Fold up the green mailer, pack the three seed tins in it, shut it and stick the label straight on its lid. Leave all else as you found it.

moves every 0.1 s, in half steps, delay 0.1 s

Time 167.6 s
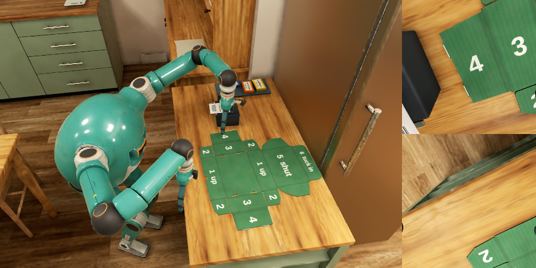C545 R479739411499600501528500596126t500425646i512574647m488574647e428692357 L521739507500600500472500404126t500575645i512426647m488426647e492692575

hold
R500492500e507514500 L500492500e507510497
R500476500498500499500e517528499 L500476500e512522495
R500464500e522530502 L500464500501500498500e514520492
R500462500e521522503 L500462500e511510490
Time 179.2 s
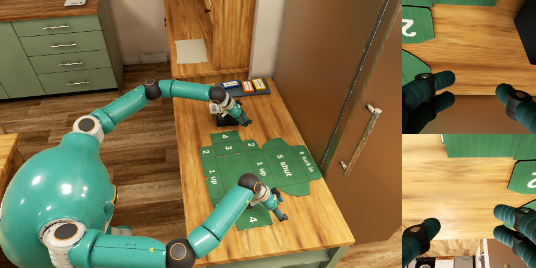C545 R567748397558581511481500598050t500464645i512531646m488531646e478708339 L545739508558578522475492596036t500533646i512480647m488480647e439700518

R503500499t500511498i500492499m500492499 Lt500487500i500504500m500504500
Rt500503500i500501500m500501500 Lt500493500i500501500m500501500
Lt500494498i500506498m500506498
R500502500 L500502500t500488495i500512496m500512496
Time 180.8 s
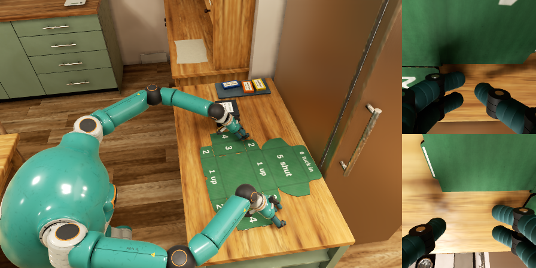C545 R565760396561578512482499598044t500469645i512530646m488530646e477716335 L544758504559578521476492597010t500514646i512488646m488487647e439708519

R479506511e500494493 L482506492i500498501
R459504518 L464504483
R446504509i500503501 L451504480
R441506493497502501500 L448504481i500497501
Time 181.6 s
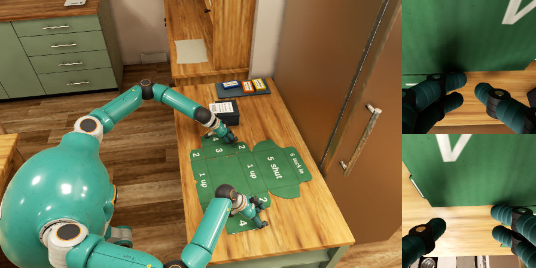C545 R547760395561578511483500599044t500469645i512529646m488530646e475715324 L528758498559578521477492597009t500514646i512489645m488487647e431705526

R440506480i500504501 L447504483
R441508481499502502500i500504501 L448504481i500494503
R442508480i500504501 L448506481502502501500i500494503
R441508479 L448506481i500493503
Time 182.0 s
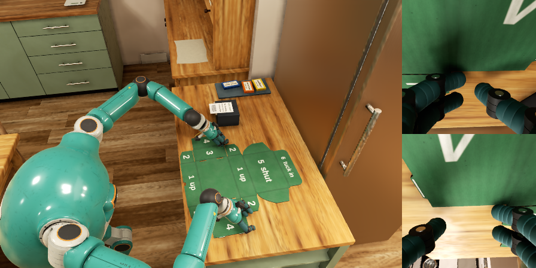C545 R535760391562578511484499599044t500469645i512530647m488530646e472715316 L517758494559578520477492597010t500514646i512488646m488487647e426704530

R440508480496502502500i500504501 L448506481499502502500
R440508480e488492474 L448508481
R440508480 L447508483501502503500
R440508480499502502500 L446508482i500493502
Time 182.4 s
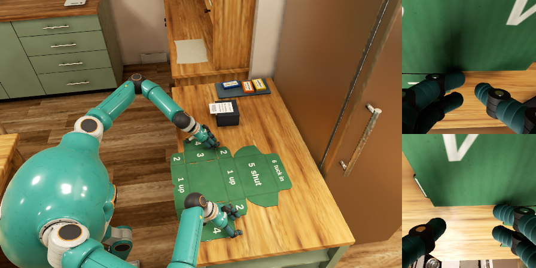C545 R522759387562578510485499599045t500469645i512531647m488530646e469714309 L507758490560578519479492597010t500514646i512488647m488487647e421702533

R442510480i500502500 L447508480
R441508479 L447508480499502502500
R440508480496502502500 L447508483
R444508481i500502501 L449508484501502503500i500492502e487488506
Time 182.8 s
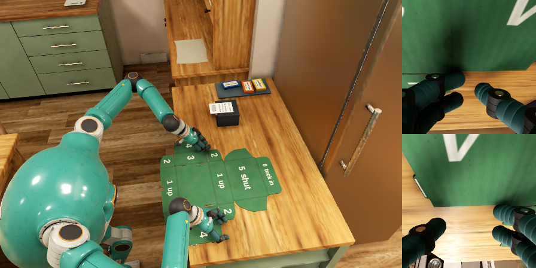C545 R510759383562578509486499599045t500469645i512531646m488530646e466713303 L496758486560578519480492598010t500514646i512488646m488487647e417701535

R465508488 L467508490
R485508494i500501501
hold
Li500493503
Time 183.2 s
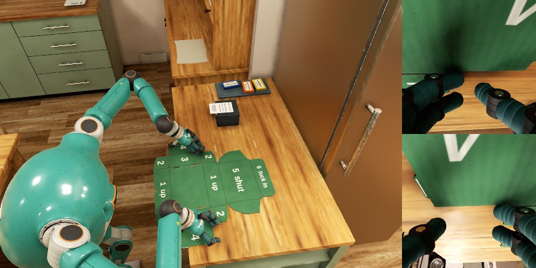C545 R504759381562578509487499599045t500469645i512532647m488530646e464713300 L491758485560578519480492598010t500514646i512487646m488487647e414700536

hold
R503508499 L503508499 B498500500
R507508500 L508508498 B496501500
R513508498i500500501 L513508498i500492503 B493501500
R519508500e502492501 L519508500 B490502500
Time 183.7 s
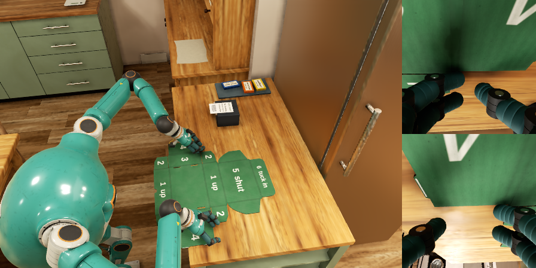C545 R504759381562578509487499599045t500469645i512531647m488530646e463713301 L491758485560578519480492598010t500514646i512488646m488487647e414700536

R523508497e501496503 L524508498 B488502500
R525508496e501502503 L526508499 B487502500
R527510497e502502504 L527508497 B486502500
R527508497 L527508497 B486502500
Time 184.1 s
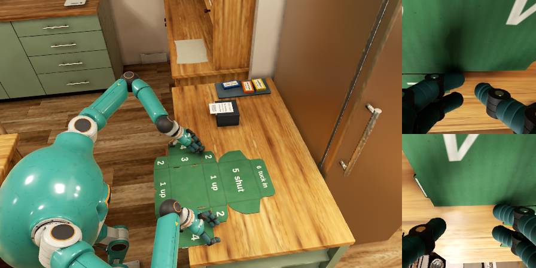C545 R504759381562578509487499599045t500469645i512531647m488530646e459713301 L491758485560578519480492598010t500514646i512487646m488487647e412700534

R524508498i500499500 L524508498i500491504 B486502500
R523508497 L522508499 B488502500
R518508497 L517508499 B490502501
R515508498 L515508498 B492501501
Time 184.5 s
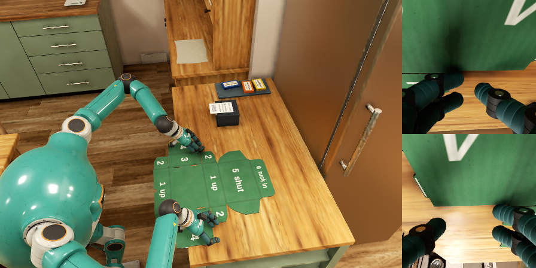C545 R504759381562578508487499599045t500469645i512531647m488530646e453712302 L490758485560578519480492598010t500514646i512486647m488487647e410701533

R510508499 L510510499 B495501500
Li500493502
hold
hold
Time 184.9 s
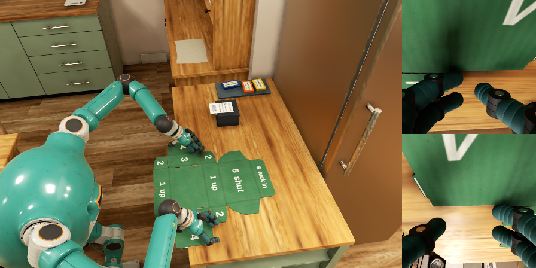C545 R503759381562578509487499599045t500469645i512530647m488530646e451713302 L490758485560578519480492598011t500514646i512486647m488487647e408702532

R501508498 Li500493502
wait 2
R523480497505498503500t500491500i500510500m500509500 L505482503500500500500i500493502
R543460498512496507500t500483500i500521499m500517500 L504464500499500502500i500494501
R545456499521494512500t500479500i500524499m500521500 L492458470492502505500i500500499
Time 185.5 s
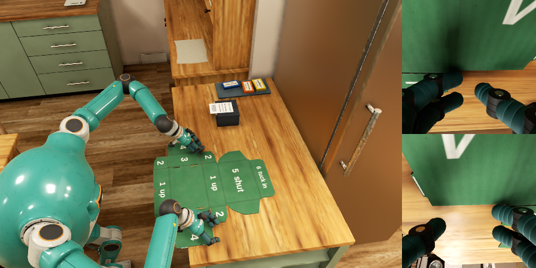C545 R505758381560579510486498599048t500467645i512531647m488532646e451712302 L490757485560578518480492598012t500514646i512483648m488487647e408701532

R534472502531492518500i500516500 L473472435485506510500i500505498
R526482504540490519500i500507500 L461482416480508514500i500505499
R519488507543488521500i500501500 L453492414476510516500i500504499
R516490507545488522500 L446498414474510517500
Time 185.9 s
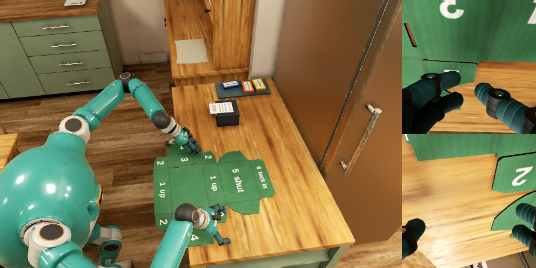C545 R513751382550581531483474595088t500447645i512553646m488552647e448710298 L486750473555583509484500599011t500514646i512485647m488487647e411699531

R518492508548488521500t500499500 L443500415473510519500e512498491
R518494508548488521500 L443502415473512519500e514498488
R518494508547488523500 L444502413473512519500
R517494510547488523500 L445502416473510519500
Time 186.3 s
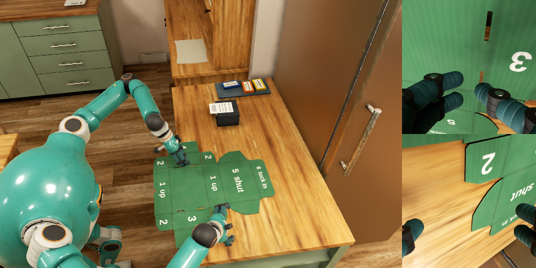C545 R516749384533572561483441579090t500446645i512553646m488553646e445715294 L473750454544589488491518598011t500514646i512486647m488487647e413699529

R517494510547488523500 L443504415473512519500
R517494510547488523500 L446506419474512517500
R515494509547488523500 L449510425476510516500
R517496510548488521500 L456518441481508512500
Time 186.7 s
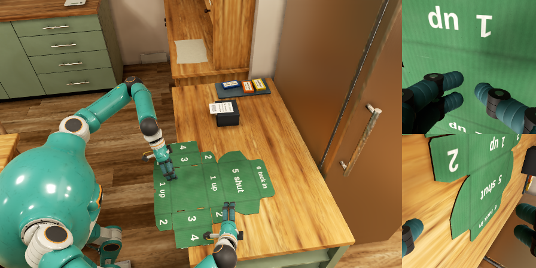C545 R520747386516550585490415552090t500446645i512553646m488553646e447726299 L461751435530590467495536593010t500514646i512486647m488487647e418702526

R517496510544490519500 L463528457486506508500
R509498508527494514500 L473536475491502507500
L482540487
R500498500502500501500 L491540495497500501500e499518497
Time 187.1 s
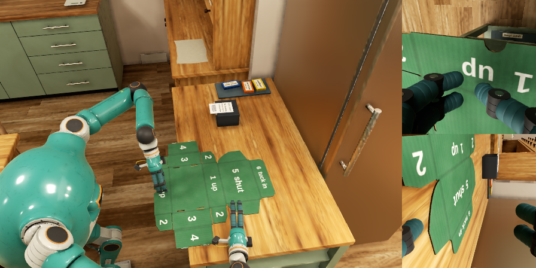C545 R523746389504525597501403525090t500446645i512553646m488553646e450736308 L452756425522587456496545589010t500514646i512486647m488487647e421708524

R498502503 L498536499
R496506526504500500500 L501522503
R493508551510500499500e504518516 L499510502
R491508562512500500500 L500502500
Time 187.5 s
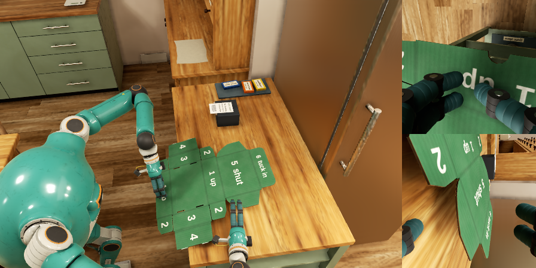C545 R522746391504523597501403523090t500446645i512553646m488553646e450737309 L451763424521587455496547588010t500514645i512486647m488487647e420711524

R491506562510500499500
R491506562508500498500
R491506562507500500500 Lt500502500
R493504563504500500500
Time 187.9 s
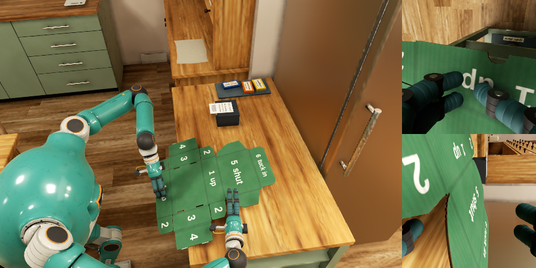C545 R520747404504515599500401515090t500446645i512553646m488553646e450742315 L451763424521587455496546588010t500513645i512486647m488487647e420711524

R493502559503500499500 L502496501
R495502536 L506478501499500497500
L512460503500500493500
R500498500 L529458506498500485500t500501501
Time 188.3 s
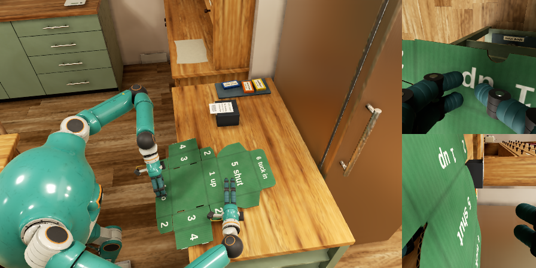C545 R519748416504513599500401513090t500446645i512553646m488553646e452745321 L452761425522587455496547588011t500514645i512486647m488487647e420710524

L545466510495500474500t500500501
L561476515492500463500t500499500
L570488516491500457500
L570502516492500455500
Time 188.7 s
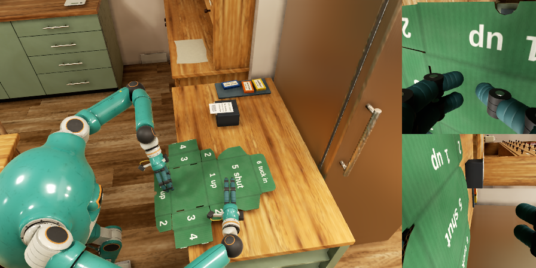C545 R519748416504512599500401512090t500446645i512553646m488553646e452745321 L461753427537580452505550587011t500515646i512486647m488487647e417708527

L560514512495500457500
L542526508497498466500
L527534505499498474500
L513536501500500484500
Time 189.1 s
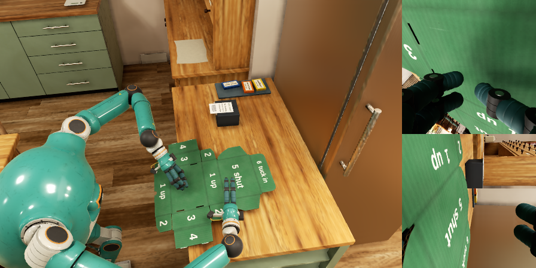C545 R519748416504513599500401513090t500446645i512553646m488553646e452745321 L475755429559563449520550585010t500514645i512486647m488487647e413716529

L504534500
R500500500502500501500t500502501 L500528500t500506503
Re502494497 Lt500509504
L498520496t500512505
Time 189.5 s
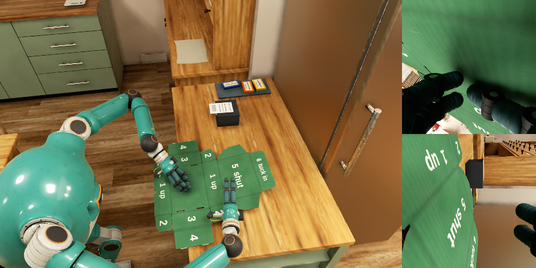C545 R519748416504512599500401512092t500444645i512553646m488553646e451745321 L477759430565557449524548585002t500506642i512486647m488487647e411722530

Rt500504501 Lt500513506i500501500
R497496501500498500500 Lt500515507
R486482492507488500500t500505500 Lt500516507
R472468481513476498500 Lt500518507
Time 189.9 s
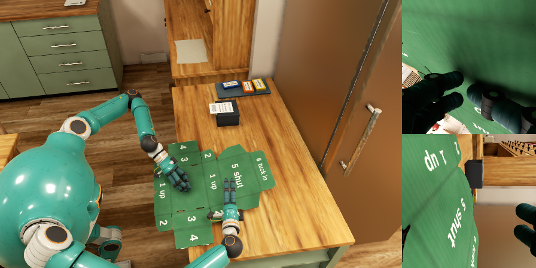C545 R518748416503512599500401512092t500444646i512553646m488553646e452744321 L477759430565557449524548585003t500507642i512487647m488487647e411722530

R457468482510472492500 Lt500520507
R447472487506474482500t500504500 Lt500522508
R440480492502480469500 Lt500524508
R434490493501484456500t500505501 Lt500526509
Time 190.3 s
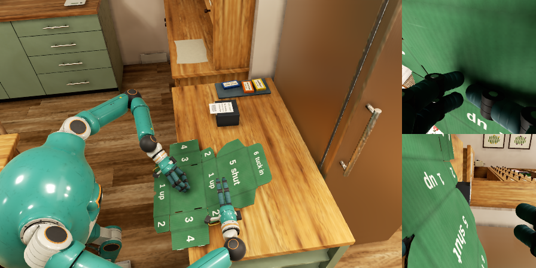C545 R510741412487506599490401504091t500445645i512553646m488553646e452744321 L476759429564557449525548584002t500506642i512487647m488487647e411721530

R431498494501486447500e474512457 Lt500528509
R433504495500488442500t500505501 Lt500529508
R436512494498488436500 Lt500529507
R437522493498486433500t500504500 Lt500530507
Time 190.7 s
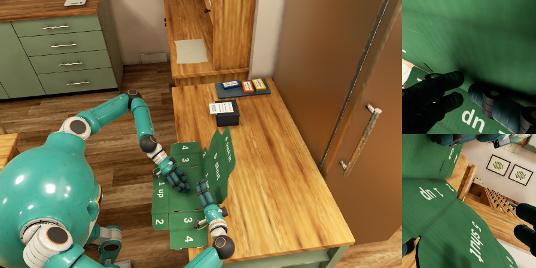C545 R497739411481512597453412501090t500446646i512553646m488553646e447746313 L476759429564557448525548584004t500508644i512487647m488487647e411722529

R446526493497486442500 Lt500530507
R455528494495486450500t500502500e480506474 Lt500530507
R465530493495488457500e484502476 Lt500530506
R469530493496490463500t500501500 Lt500531506
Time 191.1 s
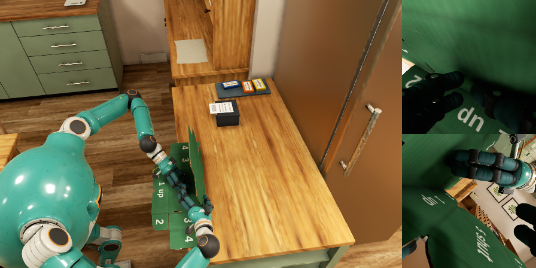C545 R485743409479522595419441496087t500449646i512553646m488553646e442749307 L475759429564557448525548584006t500510644i512487647m488487647e411722529

R474532494494490466500t500499500
R476528493495490469500 Lt500531506
R486522496497494482500
R497514498
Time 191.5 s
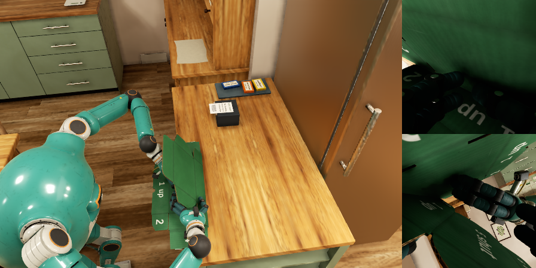C545 R478748408480529593407466491088t500447646i512553646m488553646e439750303 L475758428564557448525549584007t500511644i512487647m488487647e412722529

R501508498497500501500t500500499
hold
Rt500500499
R498512499
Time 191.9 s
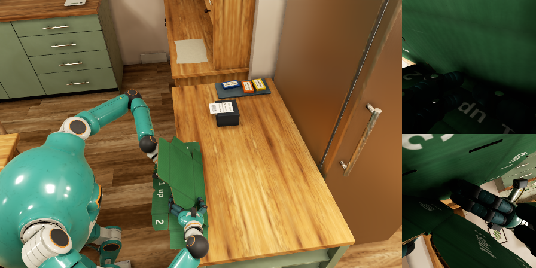C545 R478748408480530593406469490090t500446645i512553646m488553646e438750303 L475758428564557448525549584008t500512644i512487647m488487647e412722529

R496516500t500500501
hold
R506506501499502509500
R535484507500510539500
